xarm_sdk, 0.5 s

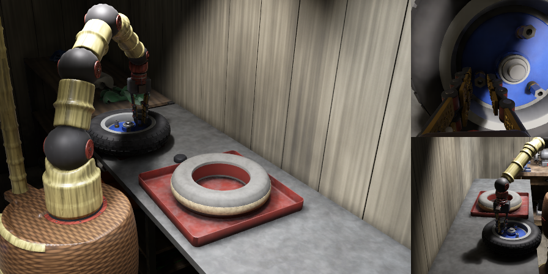R 634 353 109, 0 1 -100, -89 46 0, 25. Base. Camera -600 -960 849, 72 55 -42, 62 -78 3
arm.set_servo_cartesian([633.9, 352.9, 108.9, 179.8, 0.3, -117.3])
arm.set_gripper_position(162)
base.move(0.0, 0.0, 0.0)

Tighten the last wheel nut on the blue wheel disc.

arm.set_servo_cartesian([633.7, 353.5, 109.9, 180.0, 0.2, -68.2])
base.move(-0.1, 0.0, 0.0)
